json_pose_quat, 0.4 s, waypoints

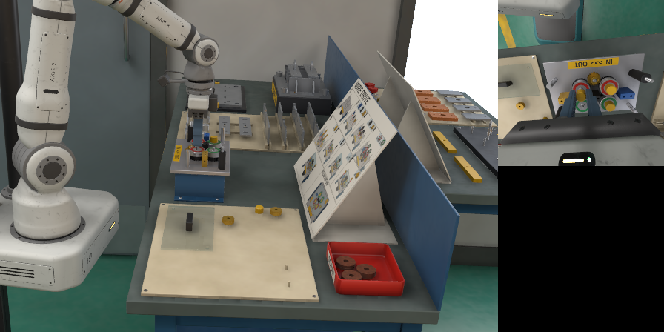R 353 241 119, 0 0 -100, -16 99 0, 19. Base. Camera 641 -1261 685, -10 92 -38, 99 13 6
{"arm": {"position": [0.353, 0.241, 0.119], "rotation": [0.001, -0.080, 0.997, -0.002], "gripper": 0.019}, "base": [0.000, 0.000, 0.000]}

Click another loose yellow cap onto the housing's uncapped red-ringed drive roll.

{"arm": {"position": [0.352, 0.241, 0.101], "rotation": [0.002, -0.079, 0.997, -0.002], "gripper": 0.000}}
